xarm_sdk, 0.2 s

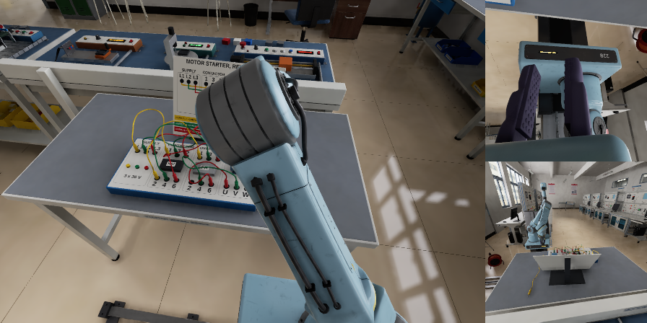R 446 154 978, -35 -15 -93, 42 -91 -1, 24. Base. Head 8 50. Camera 17 195 1479, 64 9 -77, 14 -99 0
arm.set_servo_cartesian([446.2, 153.8, 978.5, -179.4, 22.3, 25.0])
arm.set_gripper_position(279)
base.move(0.0, 0.0, 0.0)
head.move(8.0, 49.9)

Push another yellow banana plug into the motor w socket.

arm.set_servo_cartesian([456.3, 136.0, 943.4, -179.7, 23.8, 9.9])
base.move(0.0, -0.1, 0.0)
